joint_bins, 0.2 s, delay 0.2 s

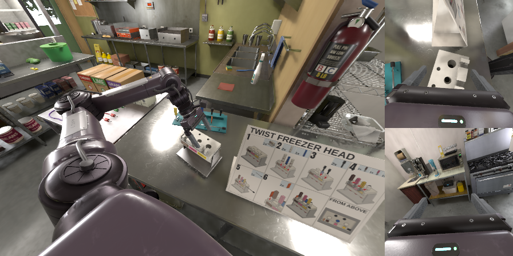R joints 159 7 52 133 78 -14 -13, 111 -655 452, 49 -83 -26, -87 -43 -24, 110. L joints 70 80 -63 109 -74 25 -136, 450 271 180, 11 -56 -82, -98 -18 -1, 110. Torso joints 787. Base. Head 40 44. Camera 117 53 612, 55 47 -69, 65 -76 0

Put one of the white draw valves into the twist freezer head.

128 128 128 128 128 128 128 255 123 142 128 142 146 117 158 255 128 128 128 128 128 128
